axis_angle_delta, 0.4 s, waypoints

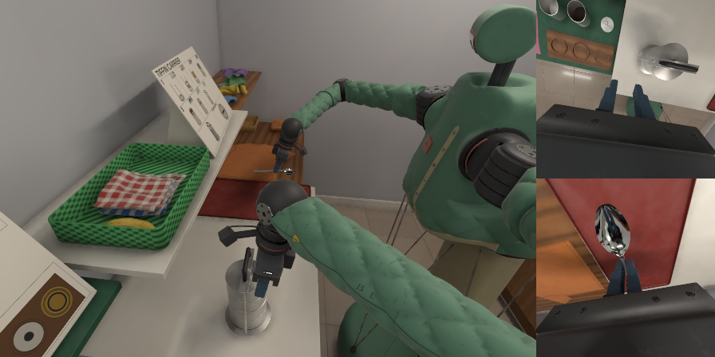R 654 -261 162, 28 1 -96, -1 100 0, 6. L 621 468 326, 16 0 -99, 1 -100 0, 28. Base. Camera 575 843 827, 9 -84 -54, -99 -12 2

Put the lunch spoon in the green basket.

right position: -1.6 10.8 12.4; rotation: -0.41 0.88 0.24 0.1; gripper: 0.4
left position: 0.0 0.1 0.0
base: 0.0 0.0 0.0
